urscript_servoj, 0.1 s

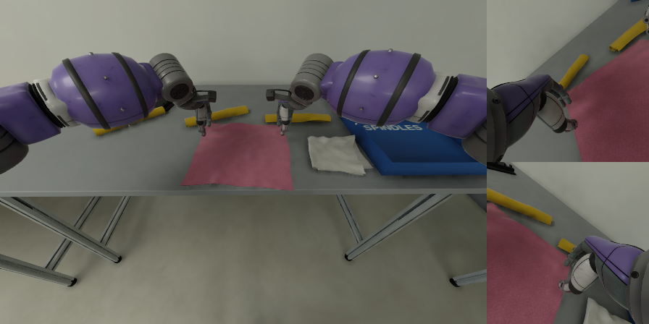R joints 122 34 -95 85 59 -64 60, 666 -127 909, 2 0 -100, 100 -1 2, 33, tips 15 25 124, 21 71 125, 4 74 125, -13 73 122. L joints 119 35 -90 85 59 -63 52, 666 125 909, 2 0 -100, -100 8 -2, 35, tips 15 -22 124, 21 -71 125, 4 -73 125, -13 -71 121. Torso joints 358. Base. Head 0 46. Camera 187 0 1239, 70 0 -72, 0 -100 0
servoj([2.1353, 0.5972, -1.6565, 1.4814, 1.0231, -1.1092, 1.0547]) # right
rq_move(168) # right
set_thumb([0.015, 0.025, 0.124]) # right
set_index([0.021, 0.071, 0.125]) # right
set_middle([0.004, 0.074, 0.125]) # right
set_ring([-0.013, 0.073, 0.122]) # right
servoj([2.0816, 0.6133, -1.5736, 1.4764, 1.0325, -1.0953, 0.9130]) # left
rq_move(161) # left
set_thumb([0.015, -0.022, 0.124]) # left
set_index([0.021, -0.071, 0.125]) # left
set_middle([0.004, -0.073, 0.125]) # left
set_ring([-0.013, -0.071, 0.121]) # left
set_torso([0.358])
set_base([0.000, 0.000, 0.0000])
set_head([0.0000, 0.8004])

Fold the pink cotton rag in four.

servoj([2.1352, 0.6463, -1.6528, 1.6114, 0.9934, -1.1574, 1.1253]) # right
rq_move(160) # right
set_thumb([0.015, 0.021, 0.124]) # right
set_index([0.021, 0.072, 0.125]) # right
set_middle([0.004, 0.072, 0.125]) # right
servoj([2.0777, 0.6616, -1.5701, 1.5802, 1.0113, -1.1270, 0.9634]) # left
rq_move(159) # left
set_thumb([0.015, -0.021, 0.124]) # left
set_index([0.021, -0.072, 0.125]) # left
set_ring([-0.013, -0.072, 0.121]) # left
set_head([0.0000, 0.7979])
